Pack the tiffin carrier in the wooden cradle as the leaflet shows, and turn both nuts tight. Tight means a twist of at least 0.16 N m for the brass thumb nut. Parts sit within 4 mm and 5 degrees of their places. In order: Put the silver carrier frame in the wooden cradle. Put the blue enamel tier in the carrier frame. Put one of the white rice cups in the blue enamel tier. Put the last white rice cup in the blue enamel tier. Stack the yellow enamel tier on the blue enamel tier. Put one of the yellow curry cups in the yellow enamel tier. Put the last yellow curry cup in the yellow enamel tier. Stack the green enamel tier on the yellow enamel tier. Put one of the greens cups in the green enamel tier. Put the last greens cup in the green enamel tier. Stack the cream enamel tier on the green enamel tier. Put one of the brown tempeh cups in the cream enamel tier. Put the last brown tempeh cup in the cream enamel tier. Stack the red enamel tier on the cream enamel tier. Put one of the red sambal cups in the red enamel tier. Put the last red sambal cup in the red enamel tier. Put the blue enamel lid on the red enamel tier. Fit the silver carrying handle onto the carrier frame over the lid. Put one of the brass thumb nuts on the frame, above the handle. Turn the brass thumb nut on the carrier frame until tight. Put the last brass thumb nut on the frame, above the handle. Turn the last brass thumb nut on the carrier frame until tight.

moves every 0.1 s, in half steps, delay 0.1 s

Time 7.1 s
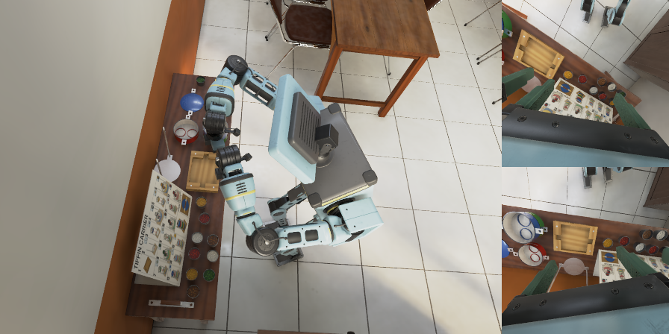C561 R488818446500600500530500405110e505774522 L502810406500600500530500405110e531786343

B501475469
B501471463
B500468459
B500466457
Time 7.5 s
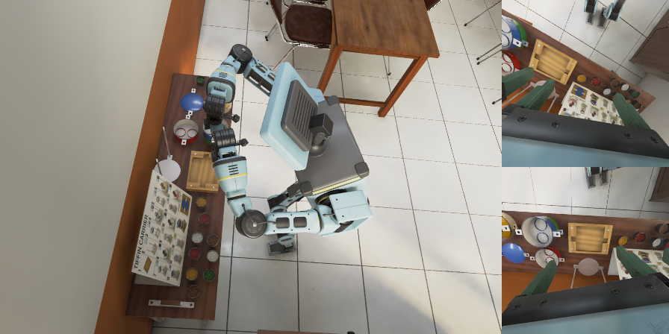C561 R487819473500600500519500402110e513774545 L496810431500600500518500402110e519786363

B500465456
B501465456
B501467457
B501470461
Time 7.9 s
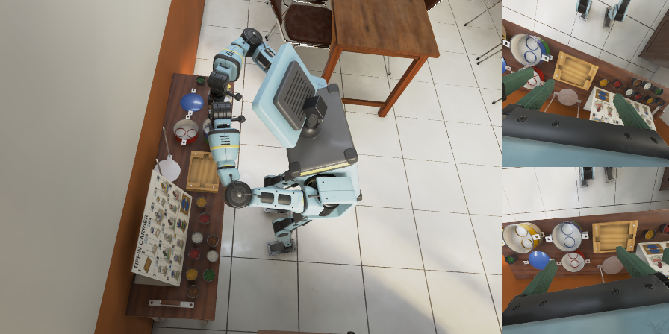C561 R489819500500600499507499400110e525774571 L494810457500600500507500400110e507785390

B500474466
B500478472
B501484479
B501490487
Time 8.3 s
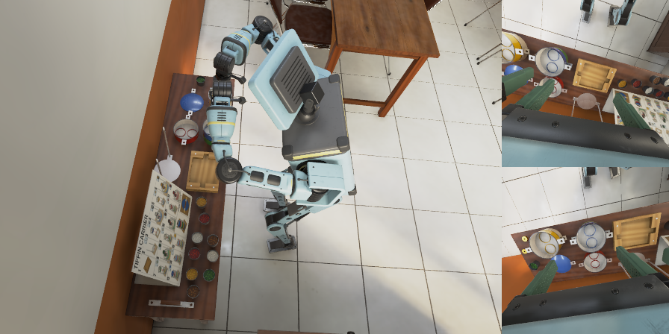C561 R494819521500600499497499400110e536774587 L494810479500600499497499400110e502785409

hold
hold
hold
hold
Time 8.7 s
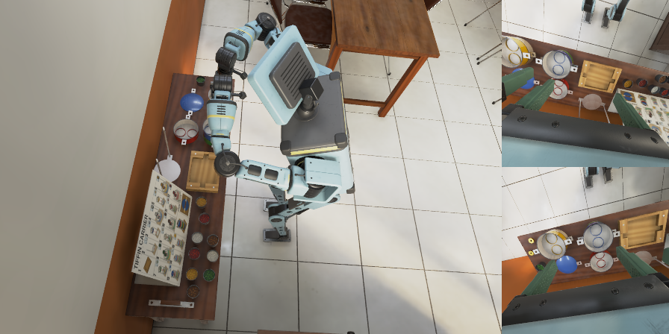C561 R495819524500600500496500400110e537774588 L494810481500600500496500400110e501785410

hold
R502506503500490500460 L480504489501500502460e499488482
R504514502500480500460 L458506471499500503460e499476466
R505520502500472500460 L436508456500500504460e501464453
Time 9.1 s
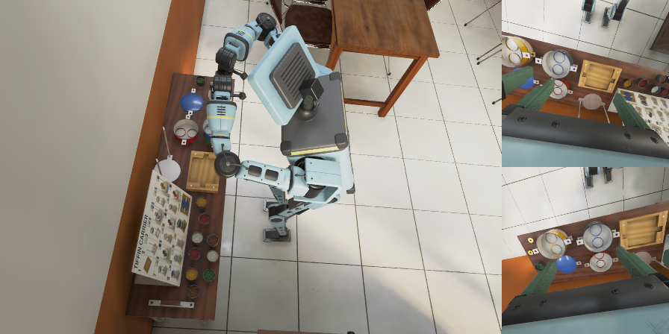C561 R495820524500600500503500400091e537775589 L490811479499600500496499400089e501783407

R507524505500466500460 L424510451500500504460e505456449
R507526505500462500460 L417510446501500506465e507456452
R507526505500462500466 L417510446501502506500e505478460
R507526505500462500500 L417510446501502506500e503496469
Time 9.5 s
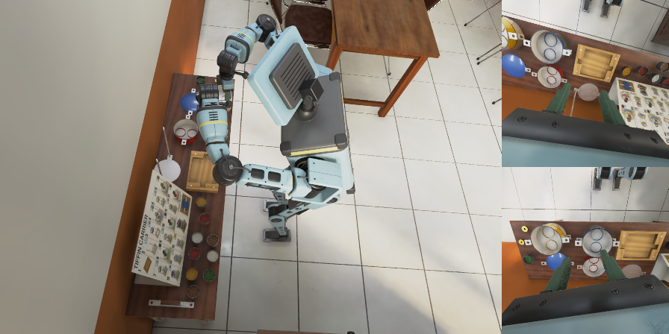C561 R497825525500600500530500405033e538779590 L473813468495600500495500400040e502775396

R508526507500462500500 L417514446499500507500
R506524506500462500500 L416510444499500507500
R507528505501462497500 L418514445500500504500
R507526505500462500500 L417510446501500506500
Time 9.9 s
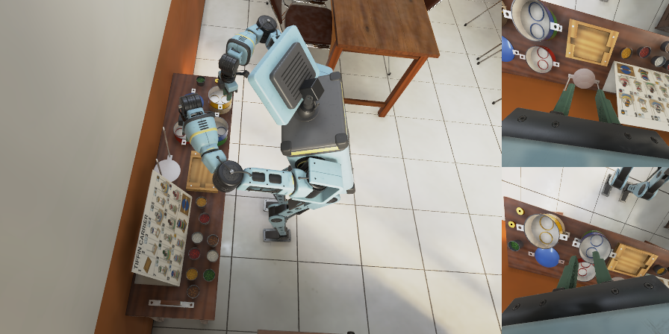C561 R498831527500600500553500415028e539782592 L456815457491600500495500400040e502777393

R508526507500462500500 L417512446499500507500
R508524507500462500500 L418512448499500507500
R507524505500464500500 L418512448499502507500
R506522503500464500500 L423518449499502507500
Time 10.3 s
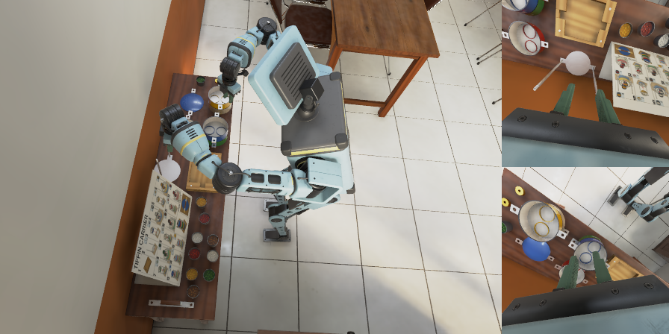C561 R500836528500600500575500434028e541785594 L438818446487599501494500400040e501780395

R505520504500462500500 L434524457499500507500
R504516502500462500500e504502502 L457528474
R504516502500462500500 L478526490500500504500
R506522503500462500500 L492516498
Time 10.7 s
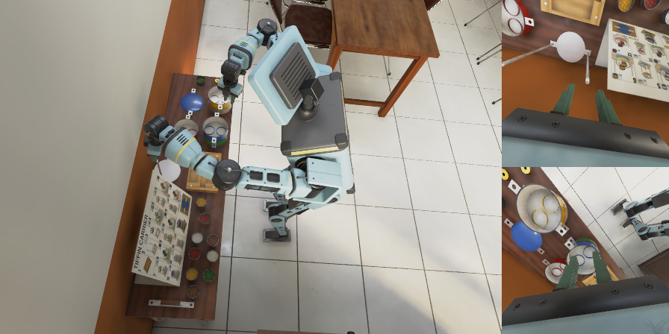C561 R501841529500600500592500461028e541787594 L426824438483599501494500400040e501783398

R507530505500464500500
R506534506500464500500
R505534504500466500500
R503526501500474500500
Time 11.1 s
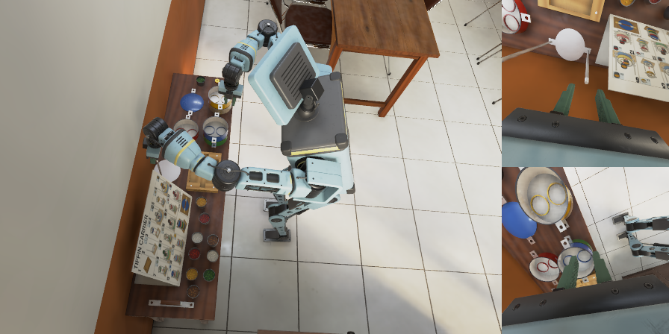C561 R503847530500600500599500485028e543790595 L426825438483598501494500400040e501783398

R502514499500484500500
R500506500
R500502500500498500500
hold
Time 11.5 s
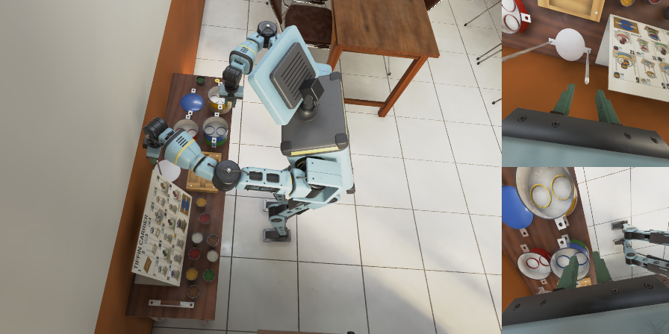C561 R503850530500600500600500495028e543791595 L426825438483598501494500400040e501783398

hold
L501524502
L503548501
L502562499
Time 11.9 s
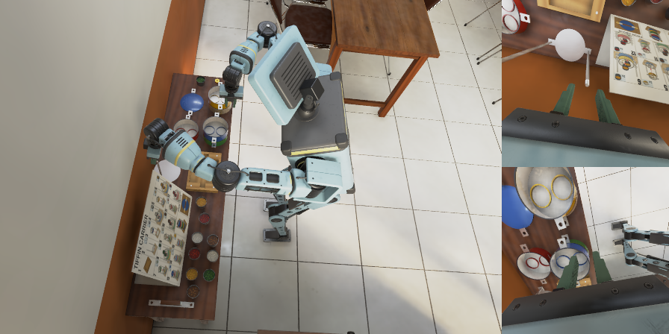C561 R503850530500600500600500495028e543791595 L426830438483599501494500400040e500786396

L502562499
L503554501
L503542501
L503522501
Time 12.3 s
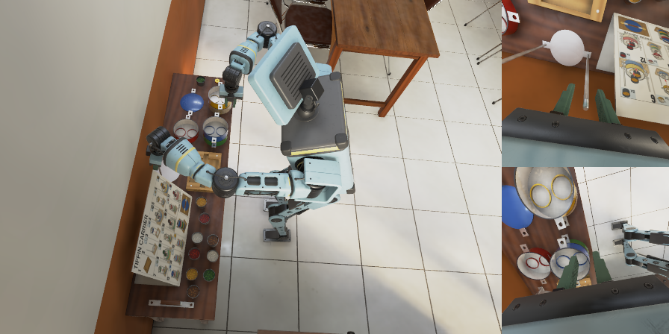C561 R503850530500600500600500495028e543791595 L426842438483598501494500400040e500792394

hold
hold
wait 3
L499500498
hold
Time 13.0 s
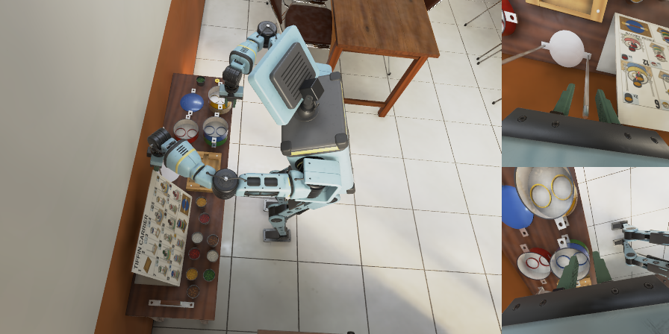C561 R503850530500600500600500495028e543791595 L426842438483598501494500400040e500793394

hold
hold
L500500500500500500460
hold
hold
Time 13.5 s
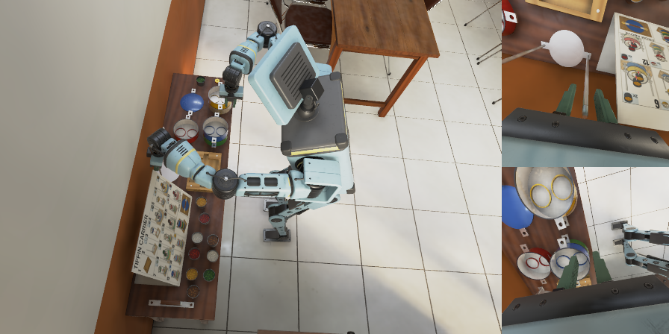C561 R503850530500600500600500495028e543791595 L426842438483598501494500400013e500793394

hold
hold
hold
L500492500
L500478500
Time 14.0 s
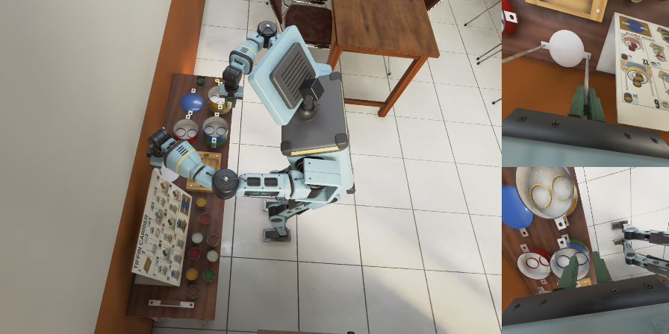C561 R503850530500600500600500495028e543791595 L426842438483598501494500400008e500793394

L507462501e502474492
L520452503
L543454503506500499500
L570464502
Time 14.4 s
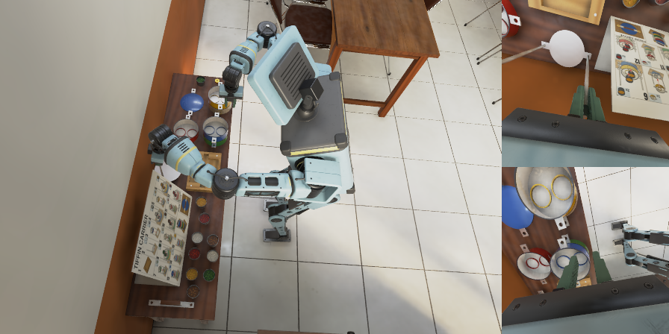C561 R503850530500600500600500495028e543791595 L431834438483598500494499400008e501788389

L591476502504498500500
L597480500e518494426
Re499492498 L600482503e519490436
L600484503e520492443
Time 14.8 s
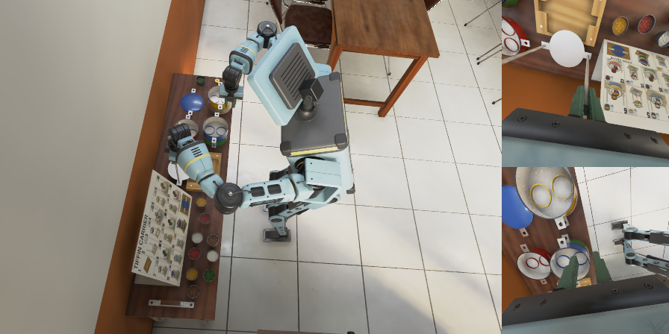C561 R503850530500600500600500495028e543791595 L454830437482598500495499400008e504787374

L598486502e517496456
L591494502e514500464
L573502502e513504470
L545516502e506510485
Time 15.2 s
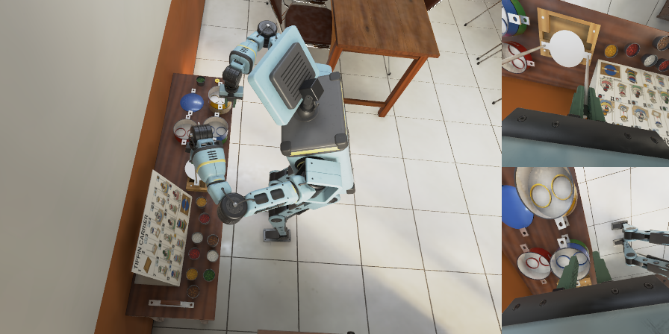C561 R503850530500600500600500495028e543790595 L470829437482598500495499400008e508786365

L520518503503498498500e502510495
L505510502
hold
hold
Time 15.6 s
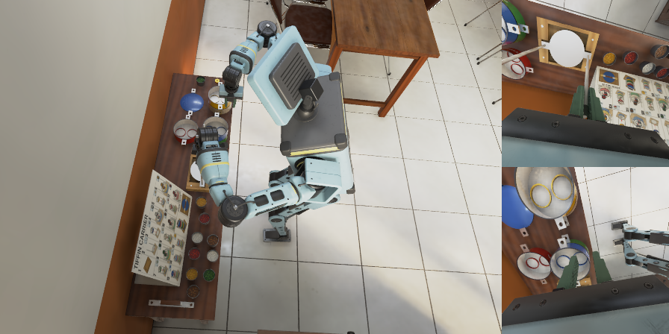C561 R503850530500600500600500495028e543791595 L472832437483599500496499400008e508788365

hold
hold
L501496502504500500500
hold
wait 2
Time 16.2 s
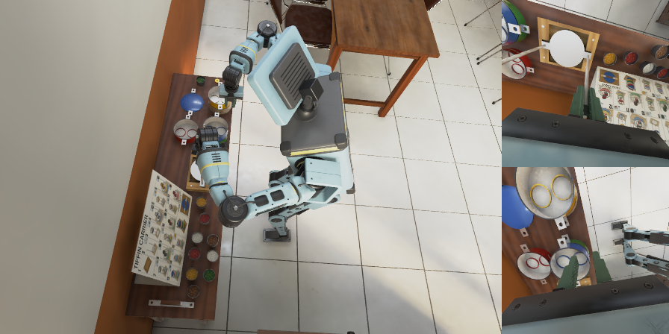C561 R503850530500600500600500495028e543791595 L473832437483599500496499400008e508788364

hold
hold
L501496502
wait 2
L504504502505502502500
L505512504
L504512502
L502508499
L501508502
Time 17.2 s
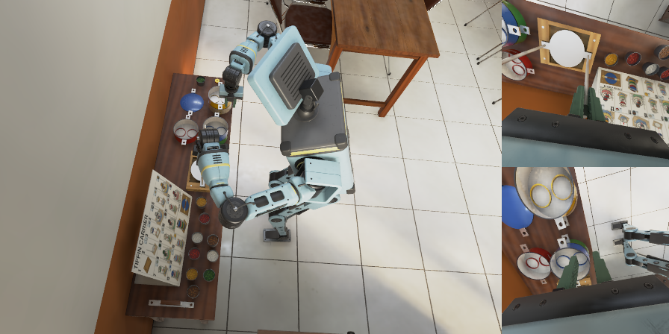C561 R503850530500600500600500495028e543791595 L473835438482598501495500400008e508789364

L501506502504500500500
hold
hold
hold
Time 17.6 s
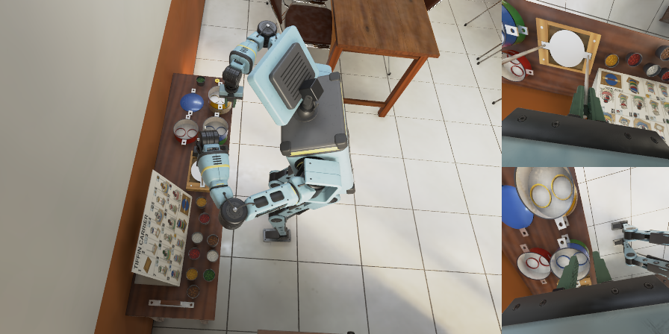C561 R503850530500600500600500495028e543791595 L473837438482598502495501400008e508790364

L500496500
hold
hold
L501496502
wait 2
L501504502
L501510502
L503512501
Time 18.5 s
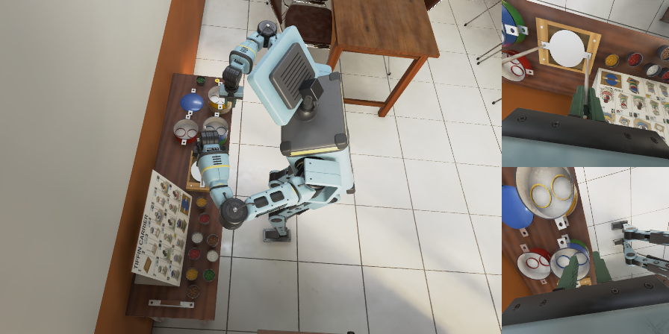C561 R503850530500600500600500495028e543791595 L473838438482598501495501400008e508791364

L503510501
L501506502
hold
hold
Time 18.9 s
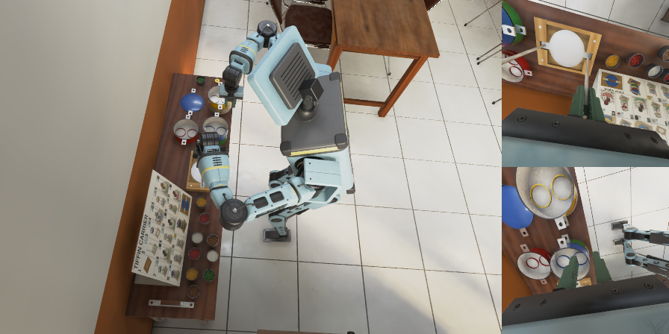C561 R503850530500600500600500495028e543791595 L473839438482598502495501400008e508792364

hold
hold
L503506501500500500522
hold
hold
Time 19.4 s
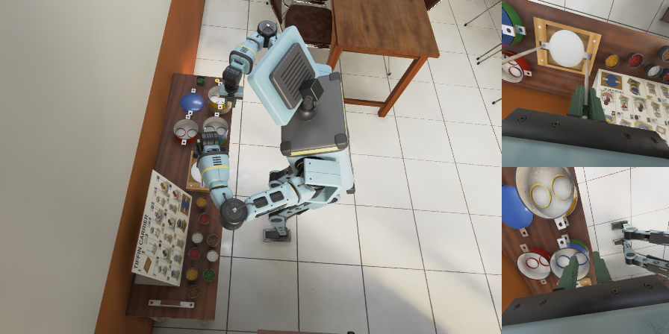C561 R503850530500600500600500495028e543791595 L473840438482598501495500400030e508792364

hold
hold
hold
R499506494500498500500 L500484500
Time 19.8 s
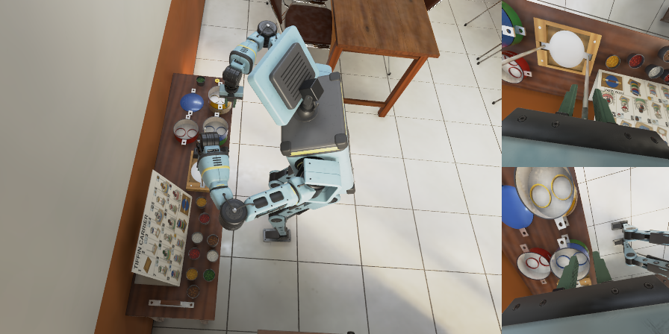C561 R503850530500600500600500495028e543791595 L473840438482598502495501400030e508792364

R498520480500496500500 L500456500
R498538464500492500500 L498436501
R498552453500488500500 L498432501e502460503
R497558451500488500500 L501438493499504498500
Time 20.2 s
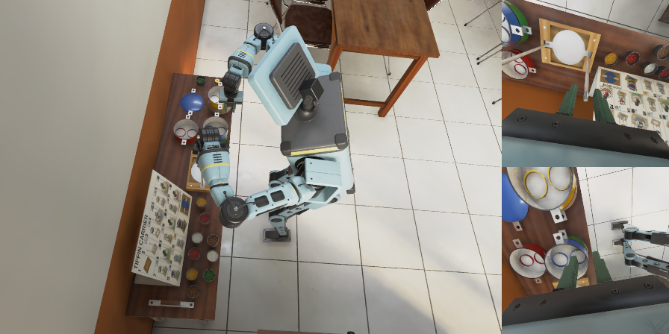C561 R502857523500600500600500501028e536794591 L473828438482598502495501400030e508786364

R496558456500488500500 L502448478500512496500
R497550470500490500500 L502470467501520493500
R500538484498494501500 L503492461501526493500
R502524495498496501500 L505508468498530492500
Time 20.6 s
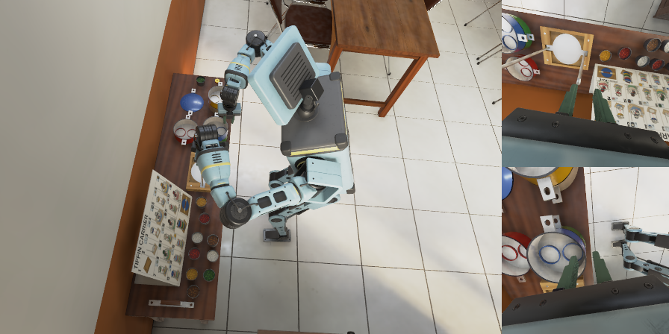C561 R502869516500600500600500509028e531799586 L474822431487599504479501402030e511784360

L503510477497532490500
L502508483496534489500
L502510483496536489500
L504512482495536491500
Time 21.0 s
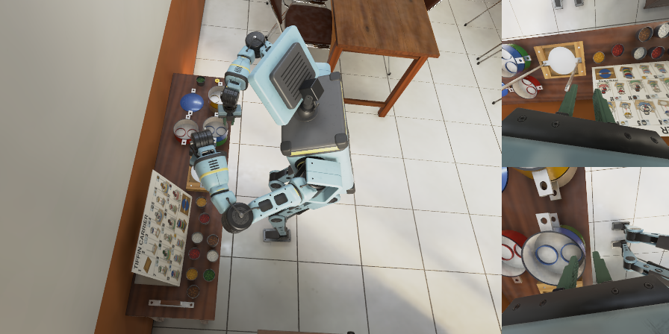C561 R502870516500600500600500509028e531800586 L474824427496600503454501411030e512786358

L504514479495534491500
L504516475493534492500e503502494
L502518471492534491500e503504494
L503520469492536491500e506506490
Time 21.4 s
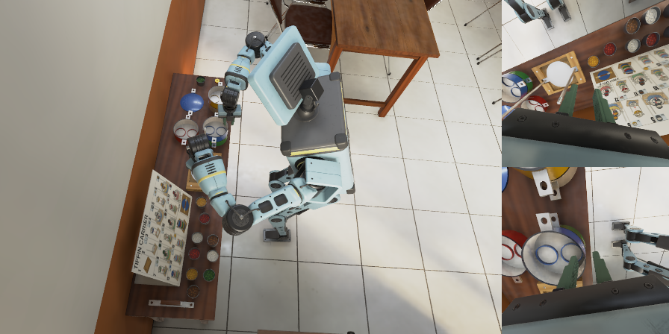C561 R502870516500600500600500509028e531800586 L475827421503600498432501426030e512787357

L504524466493536492500
L503524464492534493500
L503524464490534494500e507500489
L501524465490536494500e509488488
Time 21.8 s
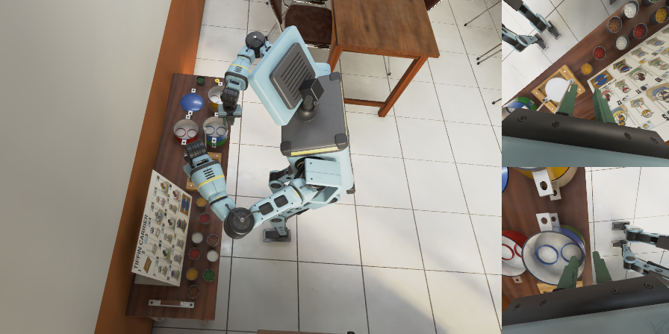C561 R502870516500600500600500509028e531800586 L476832414506599492417501444030e514789354

L500524463490536494500e509490488
L502524462490534494537
L500524463491534496500
L500524463489534497500
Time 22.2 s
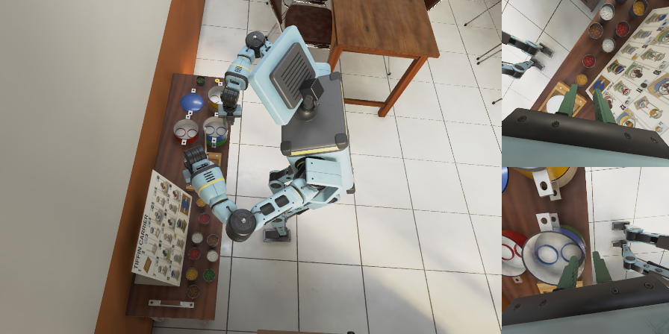C561 R502870516500600500600500509028e531800586 L475837406507598483405501468045e516788351

L500524463489536497500
L501524465490536499500
L498522464490534499500
L498522464488534500500
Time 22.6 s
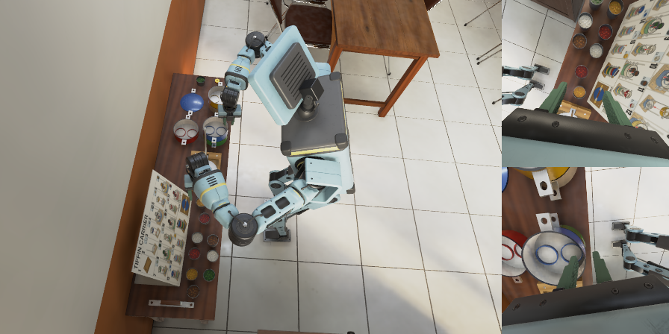C561 R502870516500600500600500509028e531800586 L475843398502596474400501494067e518790348

L498524464488534500500
L498524464489536501500
L498524464489536501500e519500477
L498522464490534503500e521498476
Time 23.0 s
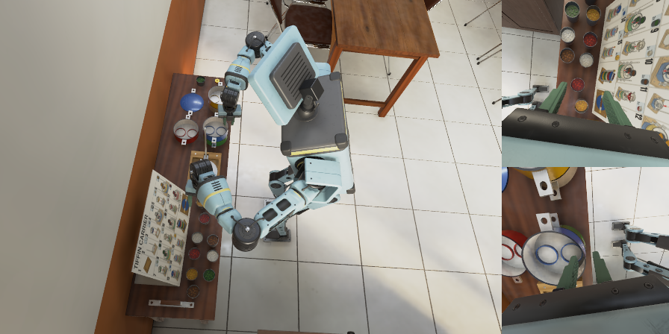C561 R502870516500600500600500509028e531800586 L475848390493594466402501521067e521791344

L497522467490534503500
L497524467490534503500
L496522465489536504500
L496524465490536506500
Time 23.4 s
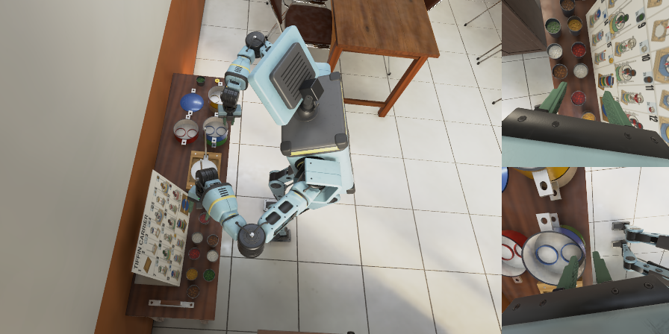C561 R502870516500600500600500509028e531800586 L474853382479590462413501549067e526792339

L497524467492534507500
L498520471492534507500
L494516478492536507500
L496512484492536507500
